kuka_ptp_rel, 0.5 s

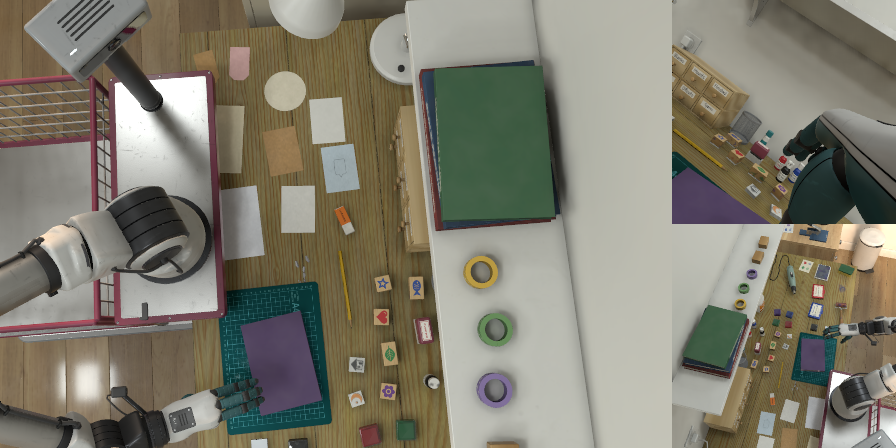R joints -27 -50 -120 137 32 45 -136, 383 -402 163, 51 12 -85, 83 20 52, 96, tips 15 -13 123, 21 102 125, 4 106 125, -13 107 122. Camera 589 -298 1376, 1 16 -99, 100 -8 0

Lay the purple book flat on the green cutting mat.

PTP_REL {A1 -0.01, A2 2.01, A3 0.64, A4 0.13, A5 0.42, A6 0.05, A7 0.68}
